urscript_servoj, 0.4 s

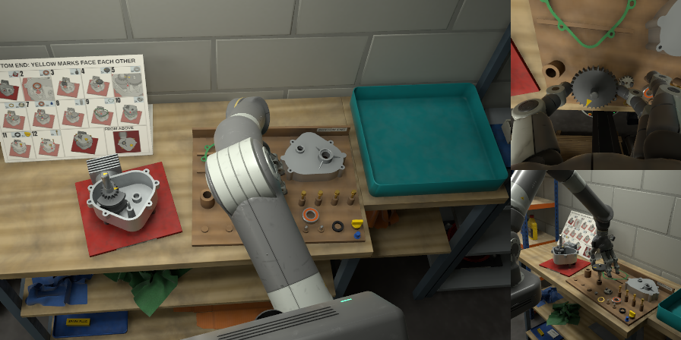R joints -28 45 -33 98 15 55 65, 631 35 123, 0 -2 -100, -12 -99 2, 79, tips 0 -55 176, 30 95 176, 0 48 178, -30 95 176. Torso joints 865. Base. Camera -160 240 1441, 52 -15 -84, -21 -98 4
servoj([-0.4888, 0.7772, -0.5681, 1.7050, 0.2653, 0.9569, 1.1301])
rq_move(122)
set_thumb([0.000, -0.055, 0.176])
set_index([0.030, 0.095, 0.176])
set_middle([0.000, 0.048, 0.178])
set_ring([-0.030, 0.095, 0.176])
set_torso([0.865])
set_base([0.000, 0.000, 0.0000])

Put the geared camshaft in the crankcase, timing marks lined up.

servoj([-0.5040, 0.7371, -0.5897, 1.7022, 0.2253, 1.0050, 1.1325])
rq_move(147)
set_thumb([0.000, -0.028, 0.172])
set_index([0.030, 0.094, 0.177])
set_middle([0.000, 0.009, 0.168])
set_base([0.000, 0.000, -0.0001])
